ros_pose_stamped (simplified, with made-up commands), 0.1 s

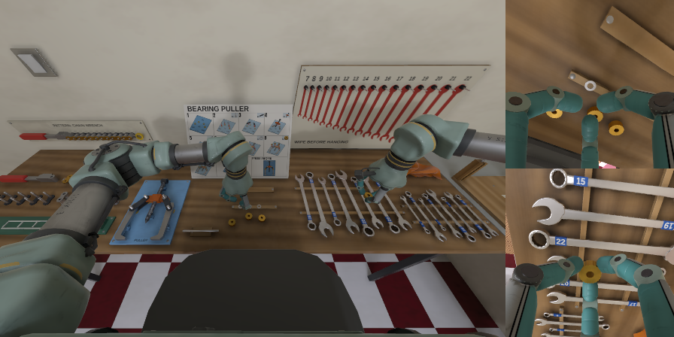R 440 -383 100, 0 0 -100, 92 -40 0, 19, tips 0 -17 146, 15 9 146, -16 10 146. L 450 46 52, 0 0 -100, 87 -49 0, 18, tips 0 17 132, 15 -9 133, -15 -8 133. Base. Head 0 46. Camera 121 -2 566, 69 0 -73, 0 -100 0
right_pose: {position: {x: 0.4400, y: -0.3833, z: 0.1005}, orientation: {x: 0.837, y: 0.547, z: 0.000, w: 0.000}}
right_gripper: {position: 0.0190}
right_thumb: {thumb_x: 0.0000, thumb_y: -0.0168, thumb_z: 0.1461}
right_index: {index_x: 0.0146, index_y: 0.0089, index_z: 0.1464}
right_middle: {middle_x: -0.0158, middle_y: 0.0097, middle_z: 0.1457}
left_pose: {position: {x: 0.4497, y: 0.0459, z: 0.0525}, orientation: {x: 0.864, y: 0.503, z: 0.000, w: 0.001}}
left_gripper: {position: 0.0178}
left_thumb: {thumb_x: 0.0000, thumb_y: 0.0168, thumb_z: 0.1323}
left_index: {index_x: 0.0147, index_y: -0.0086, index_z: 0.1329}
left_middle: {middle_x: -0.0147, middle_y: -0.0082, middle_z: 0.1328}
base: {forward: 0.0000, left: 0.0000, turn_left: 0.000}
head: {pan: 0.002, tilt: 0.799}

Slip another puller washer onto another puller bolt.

right_pose: {position: {x: 0.4400, y: -0.3833, z: 0.1006}, orientation: {x: 0.837, y: 0.547, z: 0.000, w: 0.000}}
right_gripper: {position: 0.0042}
right_thumb: {thumb_x: -0.0020, thumb_y: -0.0038, thumb_z: 0.1401}
right_index: {index_x: -0.0026, index_y: -0.0008, index_z: 0.1364}
right_middle: {middle_x: 0.0032, middle_y: 0.0000, middle_z: 0.1348}
left_pose: {position: {x: 0.4504, y: 0.0462, z: 0.0319}, orientation: {x: 0.864, y: 0.503, z: 0.000, w: 0.001}}
left_gripper: {position: 0.0215}
left_thumb: {thumb_x: 0.0000, thumb_y: 0.0188, thumb_z: 0.1323}
left_index: {index_x: 0.0166, index_y: -0.0095, index_z: 0.1329}
left_middle: {middle_x: -0.0167, middle_y: -0.0092, middle_z: 0.1328}
